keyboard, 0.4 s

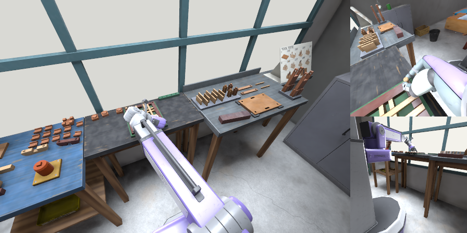R -73 620 627, 11 69 72, 91 21 -35, 0, tips 15 37 122, 16 62 122, 7 32 70, -8 29 64, -17 31 56. Base. Camera 1487, 0 68 73, 100 0 0

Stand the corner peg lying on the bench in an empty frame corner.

> a2 w1 k2 l5 thumb 0 4 -2 index 1 -5 -2
